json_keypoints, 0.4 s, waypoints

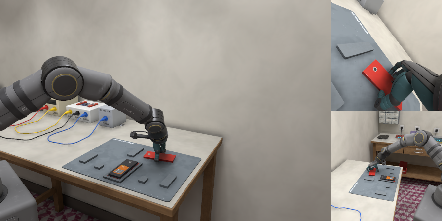R 623 -61 0, 0 -1 -100, 86 51 0, 30, tips 13 10 91, 13 69 92, 5 37 57. Base. Camera 31 -692 447, 67 68 -28, 72 -70 2
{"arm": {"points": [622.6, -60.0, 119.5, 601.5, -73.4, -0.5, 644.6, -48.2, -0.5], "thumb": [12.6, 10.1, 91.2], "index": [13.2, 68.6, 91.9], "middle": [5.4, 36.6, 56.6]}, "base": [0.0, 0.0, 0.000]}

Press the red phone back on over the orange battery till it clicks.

{"arm": {"points": [622.7, -60.0, 133.5, 607.8, -69.7, 13.5, 638.3, -51.8, 13.5], "thumb": [13.6, 16.1, 90.2], "index": [14.2, 62.6, 89.9], "middle": [5.4, 36.6, 54.0]}, "base": [0.5, -0.1, 0.000]}
